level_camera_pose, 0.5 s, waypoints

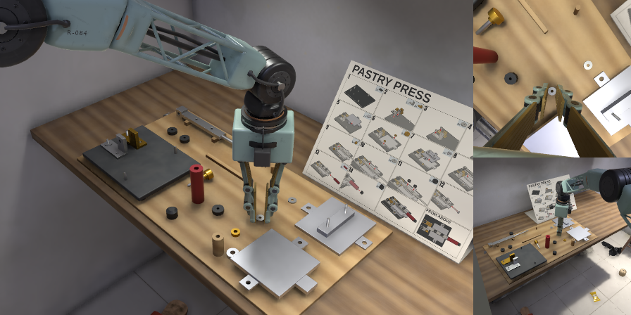R 54 807 881, 0 100 0, 100 0 -7, 18. Base. Camera 844, 0 60 80, 100 0 0
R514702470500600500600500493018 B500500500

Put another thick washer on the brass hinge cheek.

R483675497500600500599500514011
